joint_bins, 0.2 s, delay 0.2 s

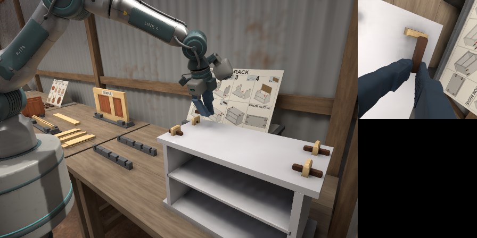R joints 68 41 77 18 51 32, 344 -631 1129, 30 -11 -95, 89 -33 32, 11. Torso joints 296. Base. Camera -374 -787 1361, 88 34 -33, 34 -94 -5

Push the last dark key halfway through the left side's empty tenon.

129 132 129 129 124 125 15 128 128 128 128
